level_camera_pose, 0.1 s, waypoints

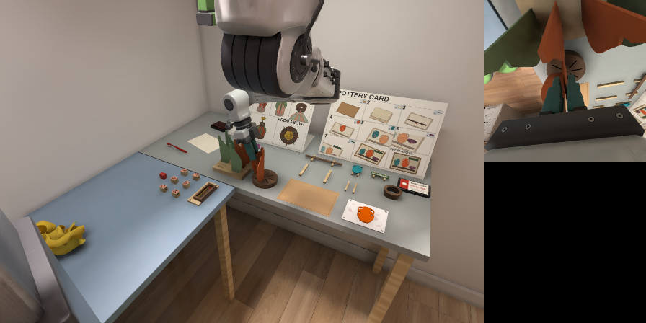R 27 547 864, 29 94 -18, 54 0 84, 13. Base. Camera 1452, -2 55 83, 100 4 0
R507637466529594482554500584013 B500500500

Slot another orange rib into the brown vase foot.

R507636466529594482554500584013
